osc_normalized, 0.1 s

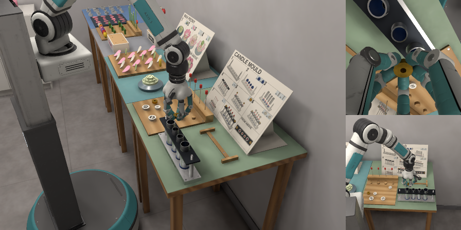R 353 -426 151, 0 1 -100, 25 97 1, 22, tips 0 -19 146, 18 -6 147, 12 15 147, -10 15 147, -18 -6 147. Camera -178 -1219 799, 45 69 -56, 84 -54 0

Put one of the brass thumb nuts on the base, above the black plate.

[-0.048, -0.142, 0.005, -0.003, 0.003, 0.097, 0.92, 0.000, 0.000, 0.000, 0.000, 0.000, 0.000, 0.000, 0.000, 0.000, 0.000, 0.000, 0.000, 0.000, 0.000, 0.000]
